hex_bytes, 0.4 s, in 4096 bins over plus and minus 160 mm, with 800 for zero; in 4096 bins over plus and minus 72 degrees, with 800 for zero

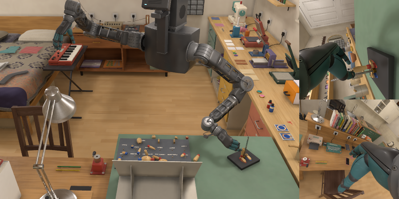R -489 576 1561, 0 100 0, -52 0 -85, 96, tips 15 -12 123, 21 106 124, 4 106 125, -13 107 122. L 513 1075 1228, 90 43 -1, -3 9 100, 14, tips 15 -27 124, 15 -68 125, 7 -44 74, -10 -40 66. Base. Camera 1186, 0 52 85, 100 0 0

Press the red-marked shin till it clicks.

8008008008008008000008008008008008008008008008008008008007557D46FD74A94F6FDDAA800800800800800800800800800800800800800800800
